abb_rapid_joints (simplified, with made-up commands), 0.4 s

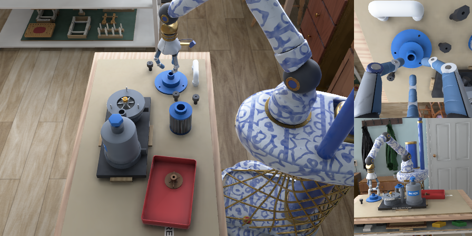R joints 32 42 15 93 -13 46 -84, 532 -184 918, 0 0 -100, 30 95 0, 43, tips 0 -30 147, 25 15 147, -26 14 146. Torso joints 581. Base. Camera 268 817 1874, 14 -60 -78, -97 -23 0
MoveAbsJ [31.7,42.2,14.6,93.3,-13.4,46.1,-84.0], v10, fine, tool0;
g_MoveTo 42.8;
Set_thumb [0.0,-29.5,146.7];
Set_index [25.3,14.8,146.7];
Set_middle [-25.7,14.2,146.3];
Set_torso [581.4];
Set_base [0.0,0.0,0.0];

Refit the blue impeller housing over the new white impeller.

MoveAbsJ [32.3,42.5,14.4,93.5,-13.7,45.5,-84.5], v20, fine, tool0;
g_MoveTo 42.5;
Set_thumb [0.0,-29.4,146.7];
Set_index [24.8,14.9,146.9];
Set_middle [-26.2,14.7,146.3];
